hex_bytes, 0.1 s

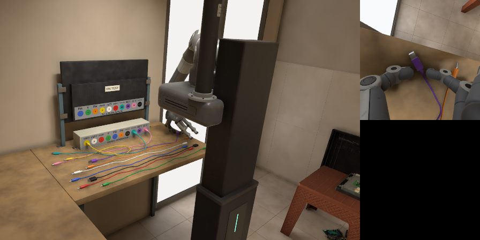R 41 664 1647, 25 96 15, 81 -12 -57, 24, tips 0 -25 158, 30 124 157, 0 22 160, -30 121 160. Base. Camera 675, 3 33 94, 100 -8 0

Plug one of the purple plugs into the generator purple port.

7F78067F87FD8E3802D7480080080080080080080080080080081A7FB800800800
